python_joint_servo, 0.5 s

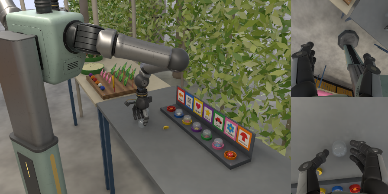R joints 67 55 -100 117 -66 -25 87, 377 -246 38, 2 4 -100, 50 86 4, 56, tips 0 -37 145, 23 35 147, 0 36 146, -23 35 146. L joints 165 58 -120 143 -83 51 -101, 300 262 460, -1 -1 -100, 1 -100 1, 126, tips 0 76 145, 23 -74 147, 0 -74 147, -23 -74 147. Torso joints 845. Base. Camera -659 -998 780, 74 52 -43, 57 -82 -2
right.servo_j([1.162, 0.968, -1.747, 2.043, -1.157, -0.429, 1.524])
right.gripper.move(0.056)
right.move_thumb(0.000, -0.037, 0.145)
right.move_index(0.023, 0.035, 0.147)
right.move_middle(0.000, 0.036, 0.146)
right.move_ring(-0.023, 0.035, 0.146)
left.servo_j([2.874, 1.011, -2.089, 2.502, -1.456, 0.887, -1.766])
left.gripper.move(0.126)
left.move_thumb(0.000, 0.076, 0.145)
left.move_index(0.023, -0.074, 0.147)
left.move_middle(0.000, -0.074, 0.147)
left.move_ring(-0.023, -0.074, 0.147)
torso.move(0.845)
base.move(0.000, 0.000, 0.000)

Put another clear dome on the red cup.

right.servo_j([1.148, 0.963, -1.751, 2.026, -1.140, -0.436, 1.507])
right.gripper.move(0.023)
right.move_thumb(0.000, -0.023, 0.145)
right.move_index(0.023, 0.022, 0.147)
right.move_middle(0.000, 0.023, 0.146)
right.move_ring(-0.023, 0.023, 0.147)
